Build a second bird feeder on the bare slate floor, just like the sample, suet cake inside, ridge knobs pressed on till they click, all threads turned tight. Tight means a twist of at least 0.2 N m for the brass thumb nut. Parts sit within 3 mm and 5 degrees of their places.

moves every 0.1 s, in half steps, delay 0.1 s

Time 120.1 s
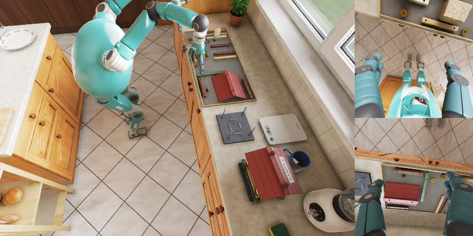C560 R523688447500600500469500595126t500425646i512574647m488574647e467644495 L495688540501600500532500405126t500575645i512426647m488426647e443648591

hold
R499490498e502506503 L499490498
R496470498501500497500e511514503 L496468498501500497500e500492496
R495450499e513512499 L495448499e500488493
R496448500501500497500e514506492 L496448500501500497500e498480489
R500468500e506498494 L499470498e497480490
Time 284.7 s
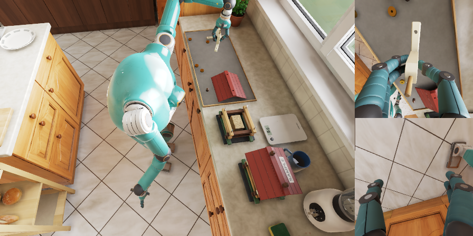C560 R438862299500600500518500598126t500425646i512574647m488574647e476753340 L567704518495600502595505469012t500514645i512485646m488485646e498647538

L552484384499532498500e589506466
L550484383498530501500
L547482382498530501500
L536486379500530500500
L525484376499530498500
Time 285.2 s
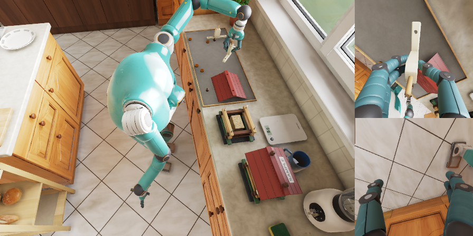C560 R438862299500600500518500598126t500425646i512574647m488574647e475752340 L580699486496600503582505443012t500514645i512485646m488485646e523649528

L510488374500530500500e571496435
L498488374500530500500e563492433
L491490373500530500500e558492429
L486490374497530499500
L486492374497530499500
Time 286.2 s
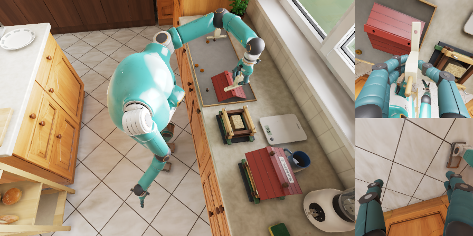C560 R438862299500600500518500598126t500425646i512574647m488574647e475753340 L578694417498600505538505408012t500514645i512485646m488485646e554648483

L496504382499528498500
L497504395500524500500
L499504419499516498500
L499504443499510498500
L499502470
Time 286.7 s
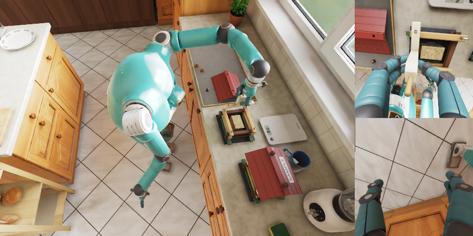C560 R438862299500600500518500598126t500425646i512574647m488574647e475753340 L577695387499600505515505401012t500514645i512485646m488485646e556649455

hold
hold
hold
L496502514501500502500
L494506525504500502500m500520491
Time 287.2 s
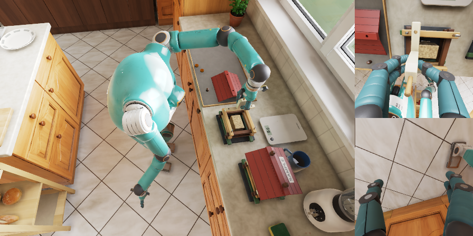C560 R438862299501600500518500598126t500425646i512574647m488574647e475753340 L577696383500600505513505401012t500514645i512485646m488485646e556649451

L493506527e501494522
L493506523503500501500
L495502512503500501500
L499506503
L502506499
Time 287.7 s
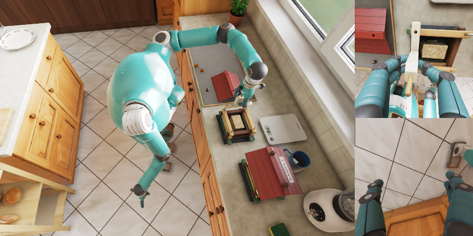C560 R438862299501600500518500598126t500425646i512574647m488574647e475753340 L575697389499600508513508401012t500514645i512485646m488485646e556649456

L500508500
L500510500
L500510500
hold
L500502500
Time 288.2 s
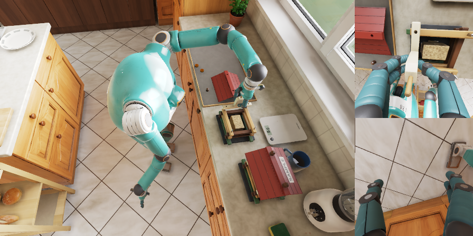C560 R438862299501600500518500598126t500425646i512574647m488574647e475753340 L575699389498600508513508401012t500514645i512485646m488485646e557650456

hold
hold
L500512500
L497526499
L497528499
L499522498502500499500
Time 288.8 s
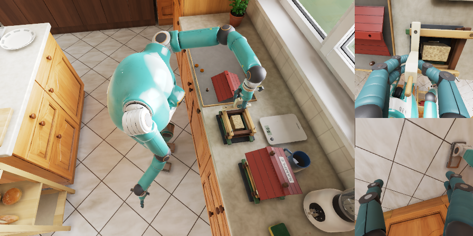C560 R438862299501600500518500598126t500425646i512574647m488574647e475753340 L575702389498600508513508401012t500514645i512485646m488485646e557651456

hold
L500504500
hold
hold
hold
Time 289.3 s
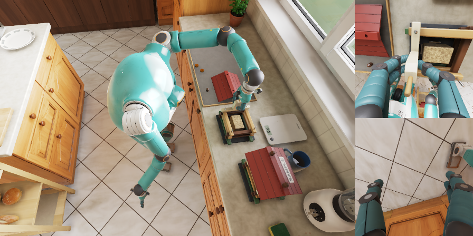C560 R438862299501600500518500598126t500425646i512574647m488574647e475753340 L575705389499600509513509401012t500514645i512485646m488485646e557653456

Lt500482492i500516494m500515494
Lt500494497i500505498m500505498
Lt500501500i500499500m500499500
Lt500502500i500498500m500498500
Lt500503500i500497500m500497500
Lt500504500i500496500m500496500
Lt500507500i500494500m500494500
Li500496500m500497500
Li500498500m500498500
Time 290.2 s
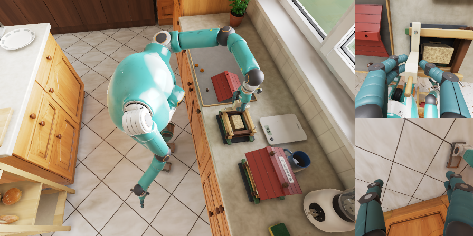C560 R438862299501600500518500598126t500425646i512574647m488574647e475753340 L575705389499600509513509401025t500521646i512478647m488478646e557653456

hold
L500496500
L500474500
L500446500
L500416500
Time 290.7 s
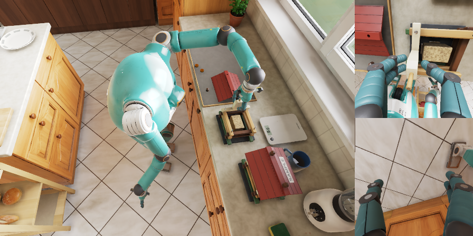C560 R438862299501600500518500598126t500425646i512574647m488574647e475753340 L575702389499600509513509401029t500524646i512477647m488478646e557652456

L501400506e479432496
L505396532e470414520
L508410565e474430550
L511450598498500501500e485468585
L512496620
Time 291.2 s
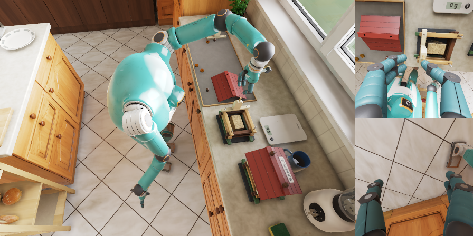C560 R438862299501600500518500598126t500425646i512574647m488574647e476753340 L576677398499600508513508401029t500524646i512477647m488478646e552634460

L512512627
L512520627500500500500
L512518627
L512518627
L509518627e456514595
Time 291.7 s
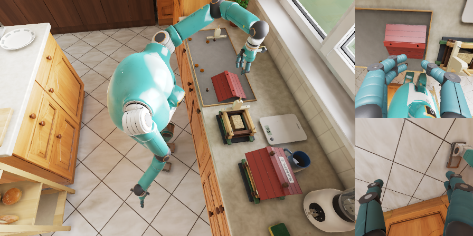C560 R438862299501600500518500598126t500425646i512574647m488574647e475752340 L580681433499600507513507401029t500524646i512477647m488478646e548637491

L507518628500500500500e449510590
L506518626
L505520627
L500516627498500501500
L496518628
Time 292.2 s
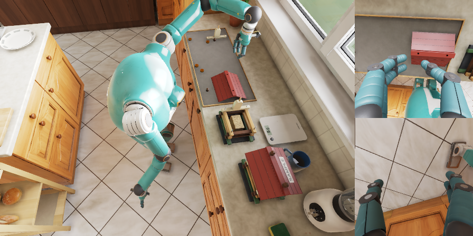C560 R439862299501600500518500598126t500425646i512574647m488574647e476753340 L583686468499600507513507401029t500524646i512477647m488478646e534642515

L486518626
L476518625
L470518624
L468518623499500498500
L468518623
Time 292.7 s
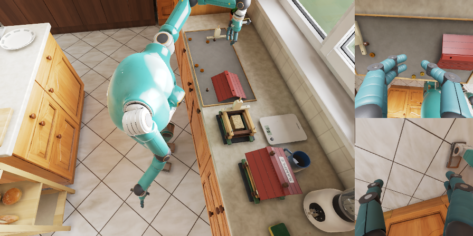C560 R438862299501600500518500598126t500425646i512574647m488574647e476753340 L578691502499600506513506401029t500524646i512477647m488478646e515646531

L470518624
L478520624
L486520626500498500500
L491520628
L495518626
